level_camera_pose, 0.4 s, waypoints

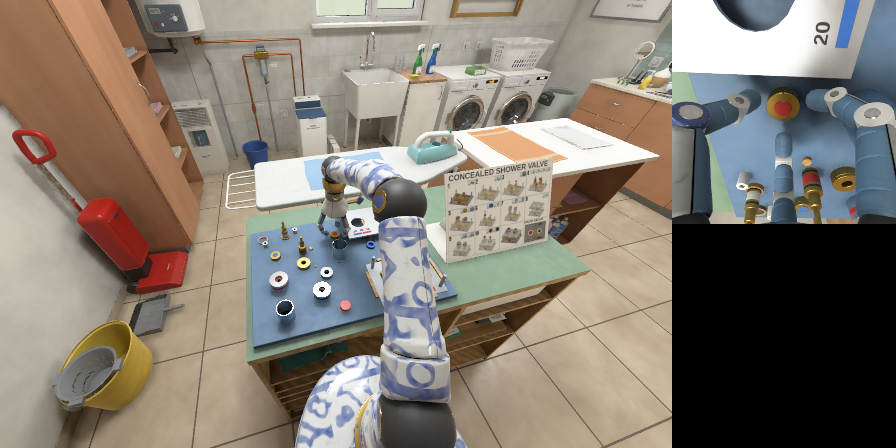R -3 634 643, 1 100 0, -22 0 -97, 47, tips 0 -32 147, 27 15 146, -27 15 147. Base. Camera 686, 0 68 73, 100 0 0
R499659411501600500478500403047t500500500i500500500m500500500 B500500500

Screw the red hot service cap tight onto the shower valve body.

R499663411501600500478500403047
